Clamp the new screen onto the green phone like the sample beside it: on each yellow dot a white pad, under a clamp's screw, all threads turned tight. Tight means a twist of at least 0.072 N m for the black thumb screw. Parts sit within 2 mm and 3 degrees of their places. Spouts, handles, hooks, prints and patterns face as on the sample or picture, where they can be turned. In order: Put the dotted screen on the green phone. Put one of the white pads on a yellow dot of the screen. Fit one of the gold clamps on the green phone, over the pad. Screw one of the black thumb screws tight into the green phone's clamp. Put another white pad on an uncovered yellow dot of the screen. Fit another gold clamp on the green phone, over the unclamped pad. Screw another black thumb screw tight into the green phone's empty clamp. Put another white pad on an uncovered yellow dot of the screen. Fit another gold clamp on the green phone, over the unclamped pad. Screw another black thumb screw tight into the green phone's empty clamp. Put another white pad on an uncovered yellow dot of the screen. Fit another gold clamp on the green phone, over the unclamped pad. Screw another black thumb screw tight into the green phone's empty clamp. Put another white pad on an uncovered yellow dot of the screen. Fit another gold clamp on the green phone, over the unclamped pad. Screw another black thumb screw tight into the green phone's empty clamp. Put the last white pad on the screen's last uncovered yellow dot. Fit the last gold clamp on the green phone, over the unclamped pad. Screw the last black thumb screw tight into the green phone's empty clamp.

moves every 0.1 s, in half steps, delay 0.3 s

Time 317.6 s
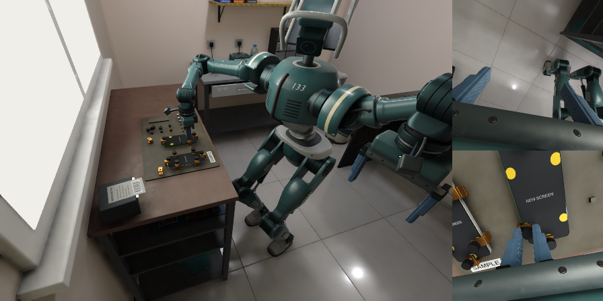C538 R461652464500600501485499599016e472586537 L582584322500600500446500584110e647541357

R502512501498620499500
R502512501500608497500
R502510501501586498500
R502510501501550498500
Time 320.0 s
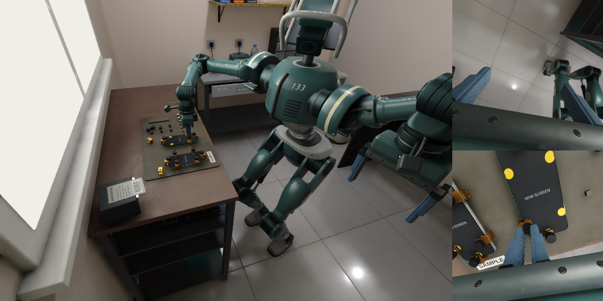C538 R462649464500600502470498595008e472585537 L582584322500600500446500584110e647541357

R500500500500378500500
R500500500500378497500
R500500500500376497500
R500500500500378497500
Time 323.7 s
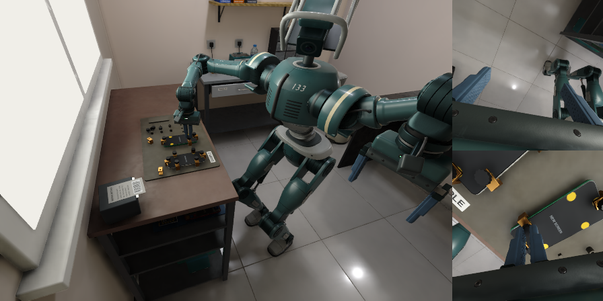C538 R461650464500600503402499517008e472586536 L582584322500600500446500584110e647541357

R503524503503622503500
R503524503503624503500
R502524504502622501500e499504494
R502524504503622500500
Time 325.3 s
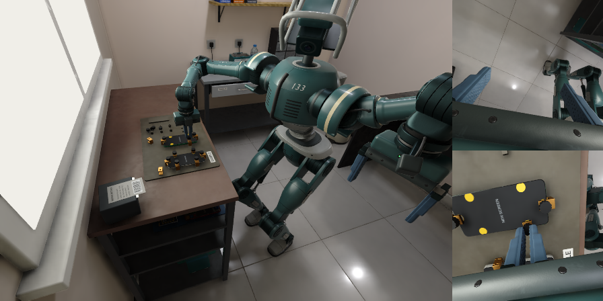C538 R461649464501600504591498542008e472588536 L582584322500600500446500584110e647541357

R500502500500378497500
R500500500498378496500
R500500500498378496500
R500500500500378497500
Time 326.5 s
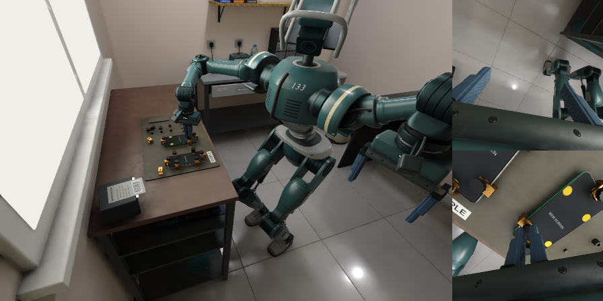C538 R461649464500600504400500510008e471586536 L582584322500600500446500584110e647541357

R500500500500376497500
R500500500500378497500
R500500500501376496500
R500500500501376496500e498492499
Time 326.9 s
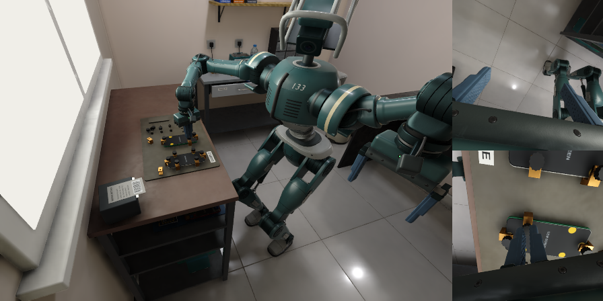C538 R461649464500600503430503428008e471585536 L582584322500600500446500584110e647541357

R500502500500378497500
R500500500500378497500
R500500500501380496500
R500500500500392497500
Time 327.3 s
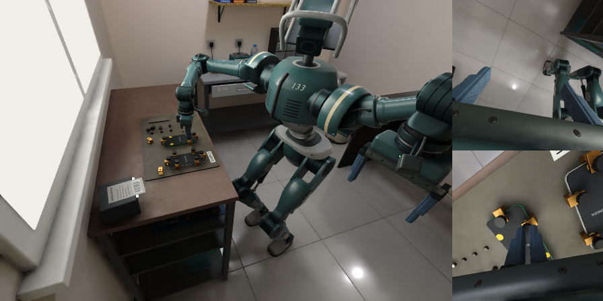C538 R461649464501600504513504401008e471585535 L582584322500600500446500584110e647541357

R500500500500410497500
R500500500500446497500
hold
R500500500500498500500
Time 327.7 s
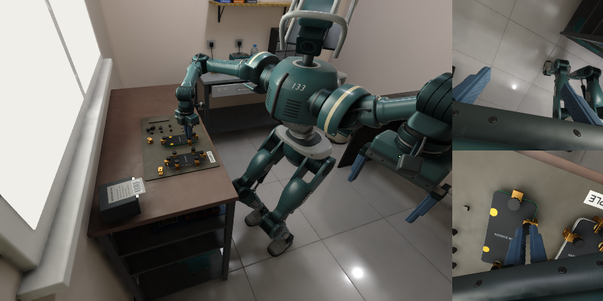C538 R461649464500600504581502442008e471585535 L582584322500600500446500584110e647541357

hold
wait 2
R500510503e500496500
R502518504500506500500
R502520504500534503500
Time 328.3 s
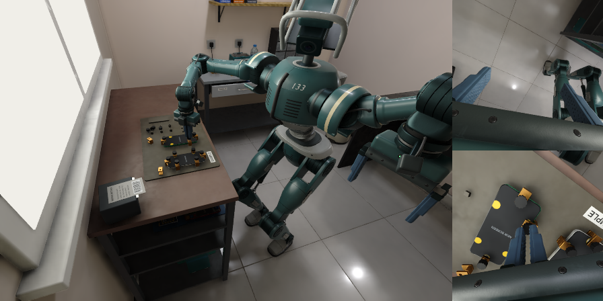C538 R461649464501600504589501455008e471585536 L582584322500600500446500584110e647541357

R501524506502568501500
R501524506502598501500
R501524506502616501500
R501524506502624501500
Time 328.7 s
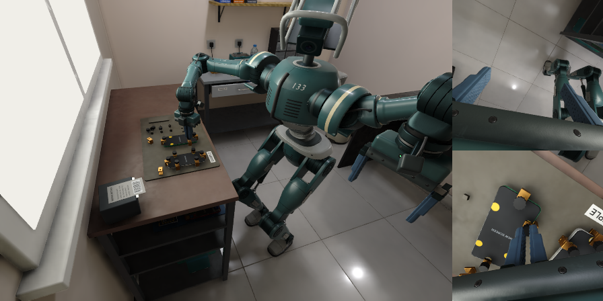C538 R462650464500600503585502447008e472584536 L582584322500600500446500584110e647541357

R502524507502626501500e500504497
R502524507504624501500
R502524507504624501500
R502524507503626500500
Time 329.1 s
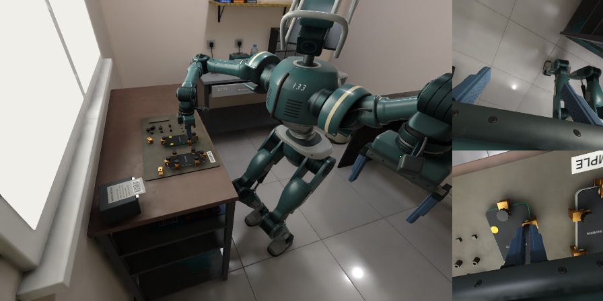C538 R462650464500600502523502403008e472586536 L582584322500600500446500584110e647541357

R502526507503626500500
R502526504503626500500
R503526505504624501500e498504496
R502526507504624501500
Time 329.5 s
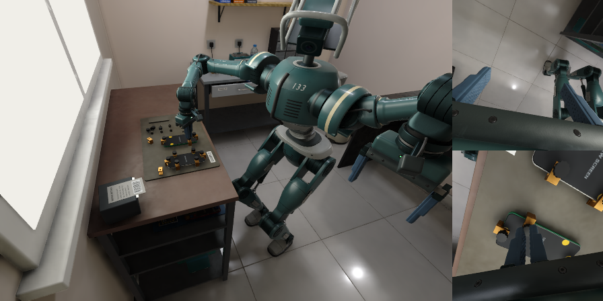C538 R462650464500600502439502421008e472586536 L582584322500600500446500584110e647541357

R502526507503624500500
R502526507502624501500
R502526504502626501500
R502526504503624500500
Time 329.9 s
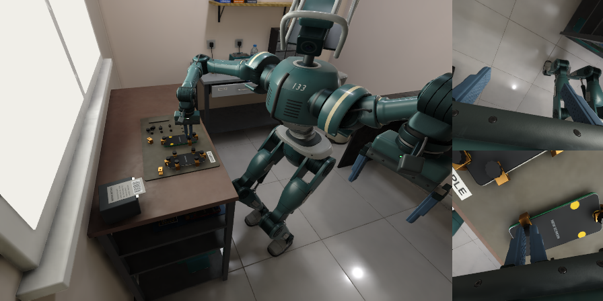C538 R462650464500600503400500499008e472586536 L582584322500600500446500584110e647541357

R502526507503626500500
R502526507504624501500e500508497
R502526507504626501500e500504500
R503526505504626501500e498504496
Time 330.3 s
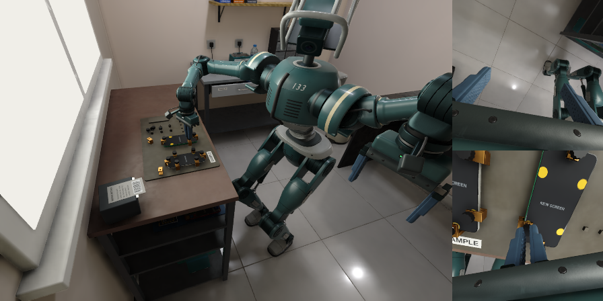C538 R462650464500600502437498578008e472588537 L582584322500600500446500584110e647541357

R503526505503626500500
R503526505503624500500
R503526505503622500500
R503526505503610500500
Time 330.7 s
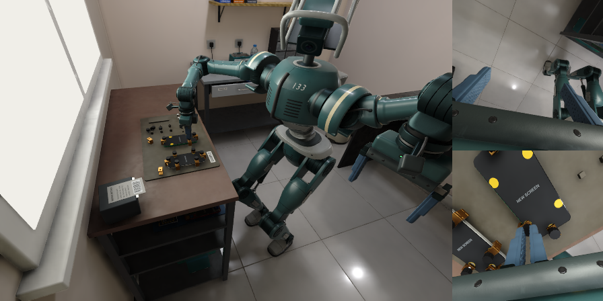C538 R462650464500600502521498598008e472588537 L582584322500600500446500584110e647541357

R502524504503590500500
R502510501504556498500
R500498500503516497500
R500496497503470497500
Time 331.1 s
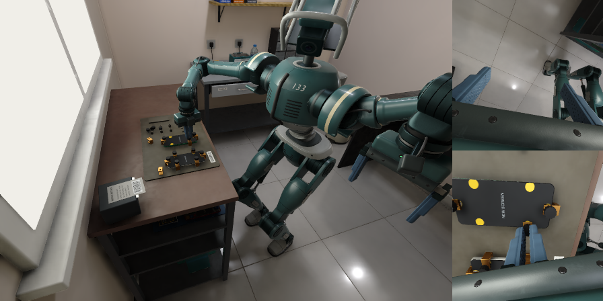C538 R462650464499600502588500548008e472589537 L582584322500600500446500584110e647541357

R501496498500432497500
R501498498500402497500e498488499
R499500502500384497500
R500500500500378497500
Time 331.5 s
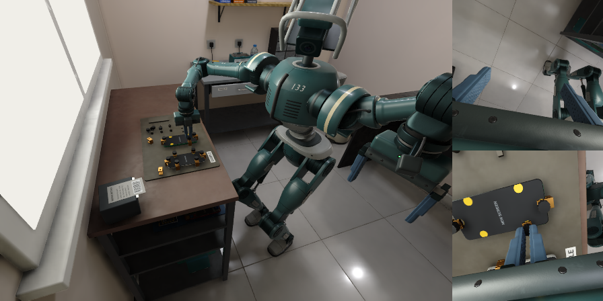C538 R461650464501600504594498535008e472589536 L582584322500600500446500584110e647541357

R500502500500376497500
R500500500498376496500
R500500500498378496500
R500500500500378497500
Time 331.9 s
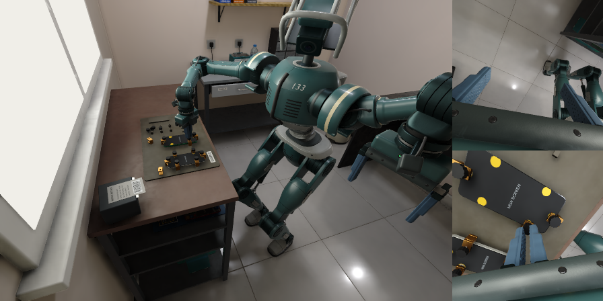C538 R461649464501600504542496591008e472588536 L582584322500600500446500584110e647541357

R500500500500376497500e498492499
R500500500500378497500
R500500500500378497500
R500502500500376497500
